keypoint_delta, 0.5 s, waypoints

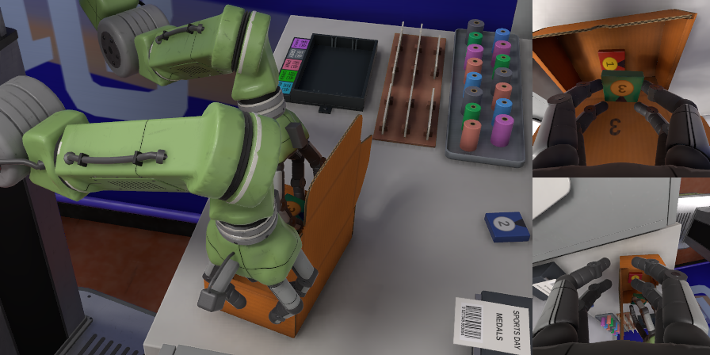R -7 633 566, 10 97 24, -89 -2 45, 29, tips 18 -23 147, 18 22 147, -18 23 147, -18 -23 147. L 37 693 776, 28 94 -18, 56 -1 83, 49, tips 18 33 146, 18 -31 146, -18 -28 146, -18 28 146. Base. Camera 805, 0 63 77, 100 1 0

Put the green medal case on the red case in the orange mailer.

R500500500504499498496499502t500500500i500500500m500500500r500500500 L491570481491500492513499513t500483496i500526492m500523492r500476492 B500500500
